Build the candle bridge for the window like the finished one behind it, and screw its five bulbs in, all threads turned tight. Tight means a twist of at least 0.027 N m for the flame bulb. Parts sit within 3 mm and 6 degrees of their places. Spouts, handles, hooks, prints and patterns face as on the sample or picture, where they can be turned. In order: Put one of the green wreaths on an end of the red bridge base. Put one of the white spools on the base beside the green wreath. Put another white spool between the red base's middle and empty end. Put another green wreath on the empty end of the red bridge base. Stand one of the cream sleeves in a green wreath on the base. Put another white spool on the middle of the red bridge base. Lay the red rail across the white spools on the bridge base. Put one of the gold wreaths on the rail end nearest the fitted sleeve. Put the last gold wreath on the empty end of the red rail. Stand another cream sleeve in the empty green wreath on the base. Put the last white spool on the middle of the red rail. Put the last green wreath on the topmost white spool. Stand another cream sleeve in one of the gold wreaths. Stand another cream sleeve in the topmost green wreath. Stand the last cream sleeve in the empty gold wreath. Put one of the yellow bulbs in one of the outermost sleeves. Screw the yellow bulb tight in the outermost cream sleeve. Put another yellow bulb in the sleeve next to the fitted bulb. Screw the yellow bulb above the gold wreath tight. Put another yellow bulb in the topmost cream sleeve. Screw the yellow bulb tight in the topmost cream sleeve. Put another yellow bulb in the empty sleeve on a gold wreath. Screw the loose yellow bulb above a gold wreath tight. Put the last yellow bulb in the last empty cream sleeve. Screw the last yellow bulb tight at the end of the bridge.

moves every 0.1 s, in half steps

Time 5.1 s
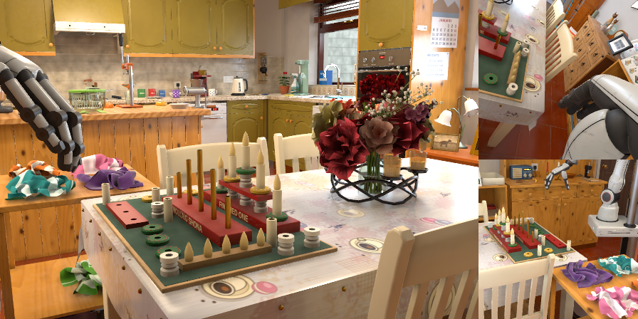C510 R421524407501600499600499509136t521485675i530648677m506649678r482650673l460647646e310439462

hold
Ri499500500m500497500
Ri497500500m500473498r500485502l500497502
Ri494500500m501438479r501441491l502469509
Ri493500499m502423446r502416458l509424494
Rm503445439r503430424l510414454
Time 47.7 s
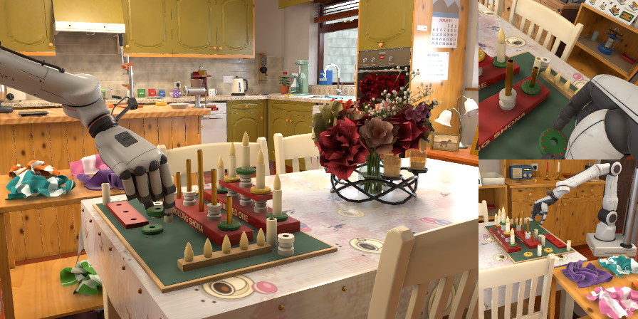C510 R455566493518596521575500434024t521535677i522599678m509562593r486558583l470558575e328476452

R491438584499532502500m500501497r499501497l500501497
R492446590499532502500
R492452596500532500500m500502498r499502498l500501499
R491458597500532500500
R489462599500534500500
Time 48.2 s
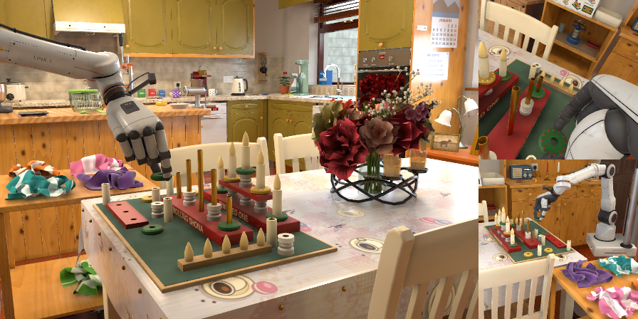C510 R453550519525596513548499412025t521535677i522599678m509564589r485560579l469559572e341479465

R491466600502534501500
R492474596502532501500
R492480590500530500500
R491490582500528500500
R493498570502526501500
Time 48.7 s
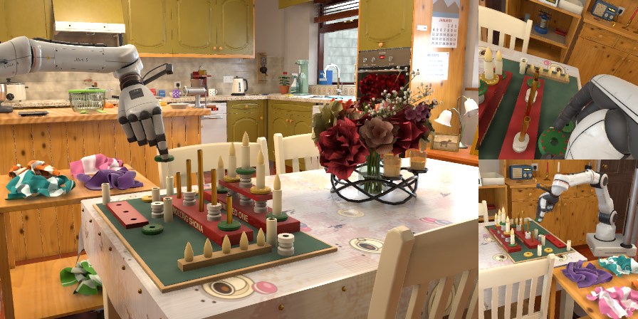C510 R451544543527596504519499402025t521535677i522599678m509564589r485560579l469559572e357492490

R495502561502524501500
R494512553502522501500
R495522543500520500500
R496526533501518498500
R496528523501514498500
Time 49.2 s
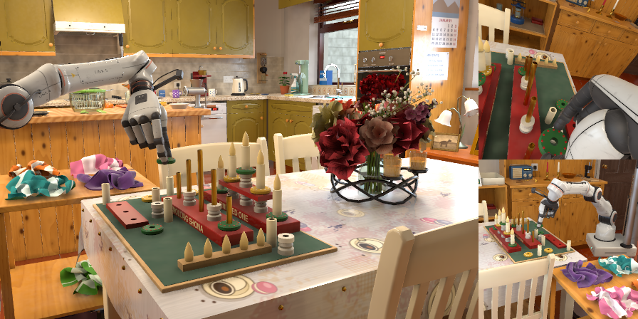C510 R450548555528596500501500400025t521535677i522599678m509564589r485560579l469559572e367512507

R498524509501508498500
R499514502502504501500
hold
hold
hold
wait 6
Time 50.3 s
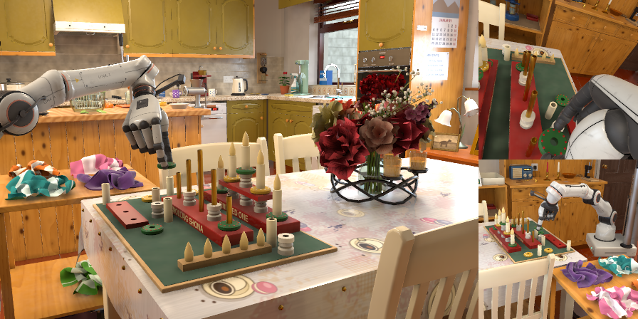C510 R450551556527596499497500400025t521535676i522599678m509564589r485560579l469559572e369516510

R497498495
hold
R498496496
hold
hold
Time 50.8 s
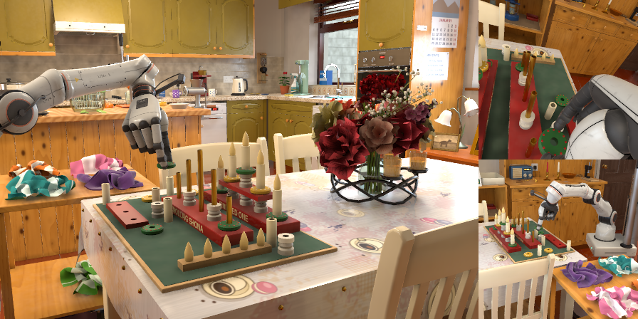C510 R450551556527596499497500400025t521535676i522599678m509564589r485560579l469559572e369515509

Rt502511498r500501500
R497500497
Re495478496
Re494462495
Re494456495
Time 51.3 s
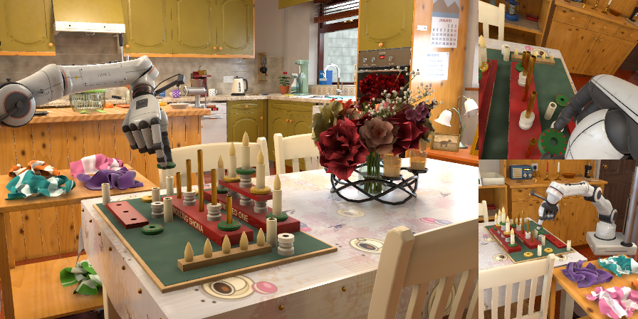C510 R450552556527596499497500400026t522535677i522599678m509564589r486561580l469559573e368511509

Re494456495
Re495456496
Re495460496
Re497468497
Re497474497
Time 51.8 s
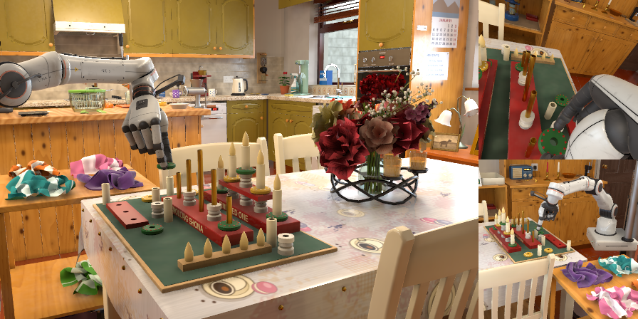C510 R450552556527596499497500400026t522535677i522599678m509564589r486561580l469559573e367500507

R497494497
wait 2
R500498497
R500498497
hold
R500496497
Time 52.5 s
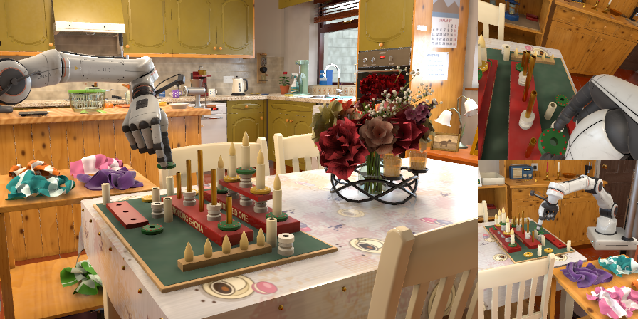C510 R450551556527596499497500400026t522535677i522599678m509564589r486561580l469559573e367498507

R510498498
R523500498
R530502499
R531504498
R523506498500500500500
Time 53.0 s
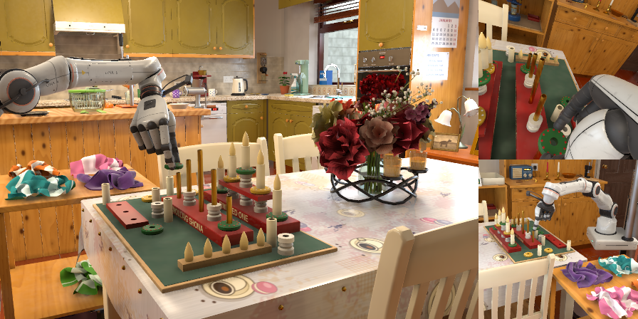C510 R455552556527596499497500400026t522535677i522599678m509564589r486561580l469559573e371504509

R514508499
R506510500
R500510497
R497508497
R498510499
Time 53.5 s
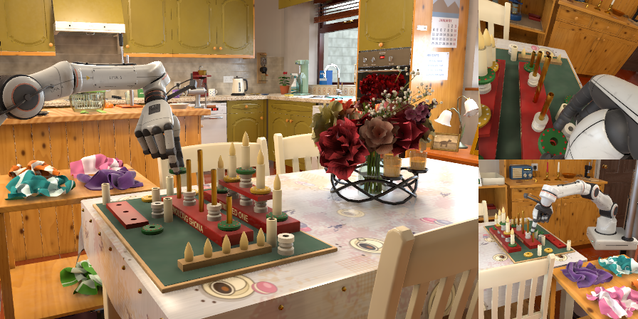C510 R458555556527596499497500400026t522535677i522599678m509564589r486561580l469559573e373507510

R498520499
R497530497
R497540497
R497548497
R498550499
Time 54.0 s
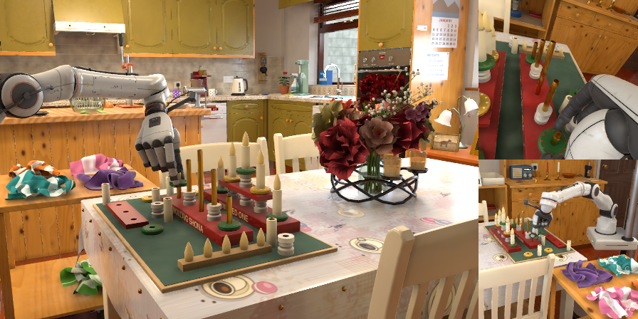C510 R458565556527596499496500400026t522534677i522598678m509564589r486561580l469559573e372506510

R498546499
R498532496
R498514496
R498502499
hold
hold
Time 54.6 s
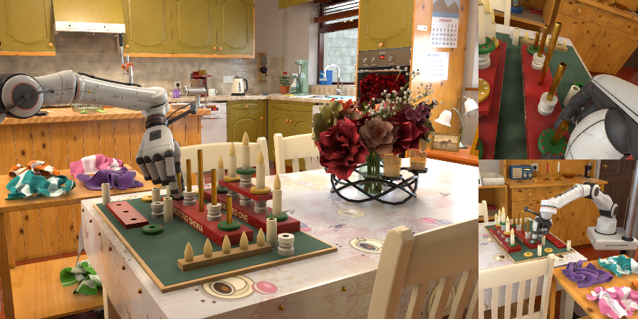C510 R458573556527596499497500400026t523535677i522598678m509564589r486561580l469559573e372506510

Rt500508499i501491498
Rt500502500i500497500
Rt500499500i500501500
Rt500499500i500501500
Rt500498500i500502500
Rt500497500i500502500
Rt499492500i500506500m500499503r500499502l500499502
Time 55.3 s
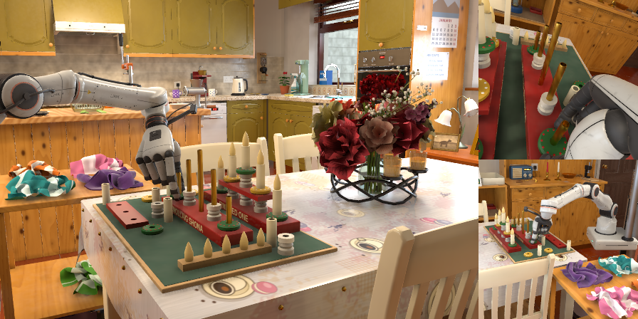C510 R458573556527596499497500400029t523533677i522601678m509564589r486561580l469559573e372506510

Rt499490500i500506500m500498509l501497504
Rt499490500m500497511r500497509l502496506
Rt499492500m500499510r500498506l500499505
Rt498495500m500500507l500499504
Rt499500500m500501505r500500503
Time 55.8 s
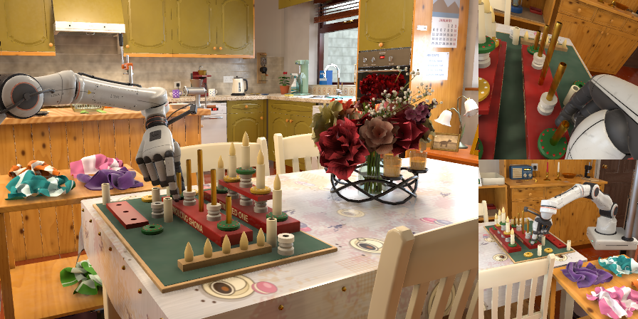C510 R458573556527596499497500400042t521521677i522607678m509561602r486558587l469556579e372506510

Rt500503500l501500502
Rt501504500r500500503l501500502
R498494496r500500503l501500502
R498482496t500502500r500500503l501500503
R497466497499496502500r500500503
